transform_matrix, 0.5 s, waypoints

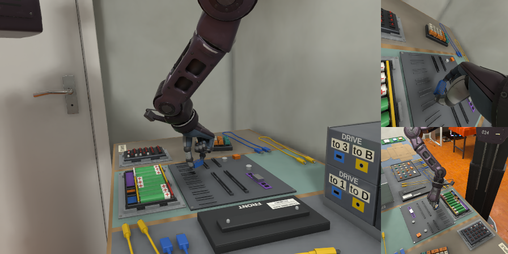R 396 -190 48, 0 0 -100, 100 4 0, 19, tips 13 18 104, 13 61 106, 5 36 55, -8 34 50, -18 33 45. Base. Camera -119 -626 290, 73 64 -22, 65 -76 -5
matrix: -0.037 0.999 0.001 0.396 0.999 0.037 -0.004 -0.190 -0.004 0.001 -1.000 0.048; gripper: 0.019; thumb: 0.013 0.018 0.104; index: 0.013 0.061 0.106; middle: 0.005 0.036 0.055; ring: -0.008 0.034 0.050; little: -0.018 0.033 0.045
base: 0.000 0.000 0.000

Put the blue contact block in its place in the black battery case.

matrix: -0.613 0.790 -0.001 0.272 0.790 0.613 0.003 -0.170 0.003 0.001 -1.000 0.051; gripper: 0.004; thumb: 0.014 0.032 0.102; index: 0.015 0.046 0.103; middle: 0.005 0.037 0.053; ring: -0.008 0.035 0.047; little: -0.018 0.034 0.044
